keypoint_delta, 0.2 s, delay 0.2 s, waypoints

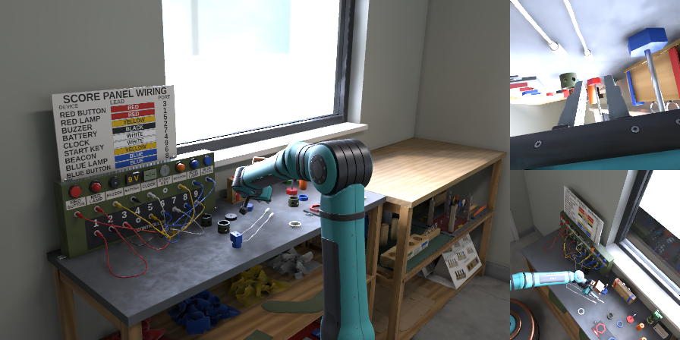R 38 595 1627, 29 58 76, -93 0 36, 25. Camera 1508, 0 28 96, 100 -1 0

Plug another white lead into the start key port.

R502505504503500498504500499
